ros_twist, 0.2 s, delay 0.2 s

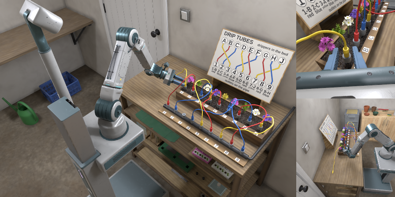R 591 -49 126, 46 -80 -38, -87 -50 0, 30. Base. Camera -359 -851 1149, 46 57 -68, 72 -69 -9

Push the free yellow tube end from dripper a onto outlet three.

twist: {linear: {x: -0.195, y: 0.123, z: 0.090}, angular: {x: 0.70, y: 0.35, z: -0.22}}
gripper: {position: 0.030}
cmd_vel: {linear: {x: 0.000, y: 0.000}, angular: {z: 0.00}}
